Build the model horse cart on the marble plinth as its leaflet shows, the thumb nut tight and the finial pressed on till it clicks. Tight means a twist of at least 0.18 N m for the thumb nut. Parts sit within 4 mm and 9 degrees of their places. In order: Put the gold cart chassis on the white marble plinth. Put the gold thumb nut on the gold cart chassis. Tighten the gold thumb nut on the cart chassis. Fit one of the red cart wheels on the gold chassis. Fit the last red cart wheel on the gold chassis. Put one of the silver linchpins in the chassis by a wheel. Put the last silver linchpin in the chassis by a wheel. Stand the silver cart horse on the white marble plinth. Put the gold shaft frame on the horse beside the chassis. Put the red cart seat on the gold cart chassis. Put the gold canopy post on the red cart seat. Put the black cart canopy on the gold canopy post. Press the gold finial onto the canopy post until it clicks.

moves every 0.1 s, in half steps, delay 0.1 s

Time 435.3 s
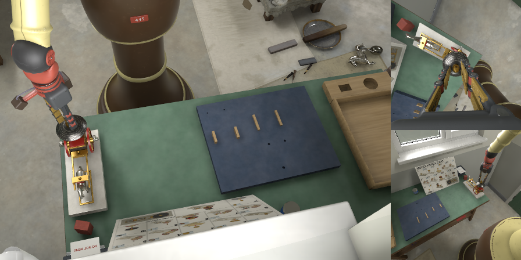C561 R423729385500600500430500571029e437578453

R497422523500500500540
R491424540500500500540
R486438558500500500540
R486458554502500501540
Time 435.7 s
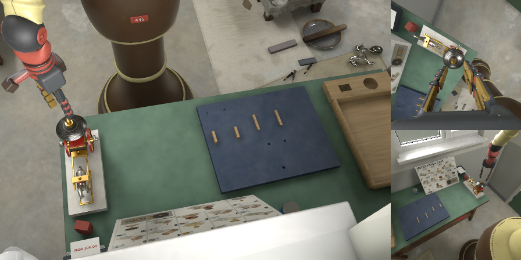C561 R422715391500600500430500571055e438567463

R492472538502500501540
R497488519502500501540
R501496507502500501540
R501498503500500500540
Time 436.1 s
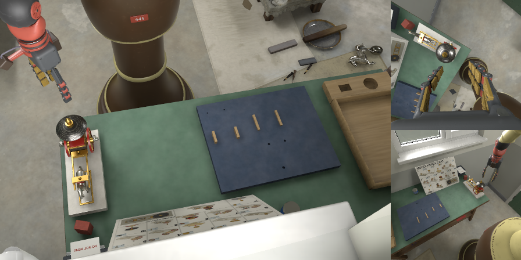C561 R420710397499600500430500571078e438564467

R501496503500500500540
R502496505500500500540
R503496504500500500533
hold
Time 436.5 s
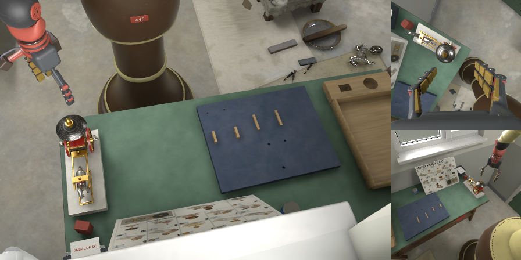C561 R420710397500600500430499571107e438564467

hold
hold
hold
hold
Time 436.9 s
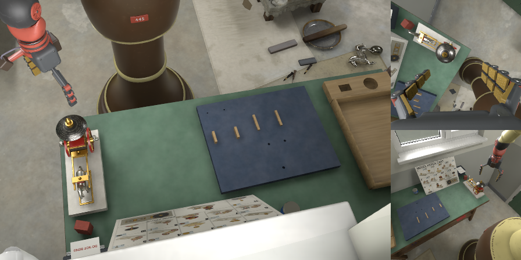C561 R420710397500600500430499571132e438564467

hold
hold
hold
hold
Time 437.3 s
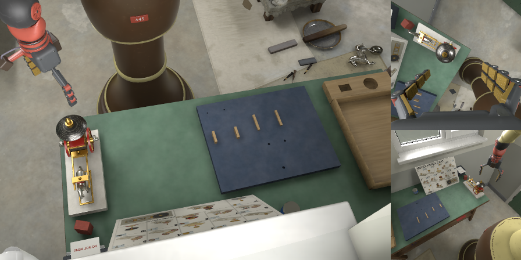C561 R420710397500600500430499571132e438564467

hold
hold
hold
hold
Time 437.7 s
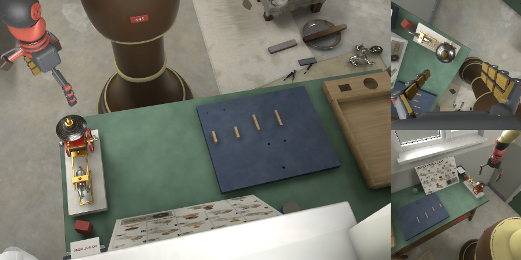C561 R420710397500600500430499571132e438564467

done
